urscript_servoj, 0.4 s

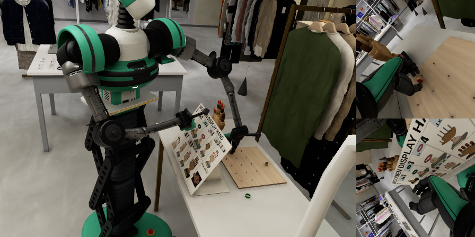R joints 33 2 -82 88 82 -50 89, 124 291 276, -78 63 4, 25 37 -90, 28, tips 15 25 124, 21 69 125, 4 68 125, -12 69 122, -28 71 109. L joints 55 55 -113 63 71 -71 161, 276 533 41, -4 5 -100, 70 -71 -7, 28, tips 15 -25 125, 24 -68 125, 7 -68 125, -10 -40 66, -22 -39 59. Torso joints 454. Base. Camera 909 -697 937, -57 67 -48, 72 69 10
servoj([0.5836, 0.0379, -1.4386, 1.5321, 1.4268, -0.8752, 1.5559]) # right
rq_move(181) # right
set_thumb([0.015, 0.025, 0.124]) # right
set_index([0.021, 0.069, 0.125]) # right
set_middle([0.004, 0.068, 0.125]) # right
set_ring([-0.012, 0.069, 0.122]) # right
set_little([-0.028, 0.071, 0.109]) # right
servoj([0.9527, 0.9570, -1.9793, 1.1056, 1.2397, -1.2382, 2.8050]) # left
rq_move(181) # left
set_thumb([0.015, -0.025, 0.125]) # left
set_index([0.024, -0.068, 0.125]) # left
set_middle([0.007, -0.068, 0.125]) # left
set_ring([-0.010, -0.040, 0.066]) # left
set_little([-0.022, -0.039, 0.059]) # left
set_torso([0.454])
set_base([0.000, 0.000, 0.0000])

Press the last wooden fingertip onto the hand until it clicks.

rq_move(180) # right
servoj([0.9277, 0.9298, -1.9778, 1.0686, 1.2332, -1.2162, 2.8082]) # left
set_thumb([0.015, -0.025, 0.124]) # left
set_middle([0.006, -0.068, 0.125]) # left
set_ring([-0.010, -0.040, 0.065]) # left
set_little([-0.021, -0.039, 0.059]) # left
set_base([0.000, 0.000, 0.0001])
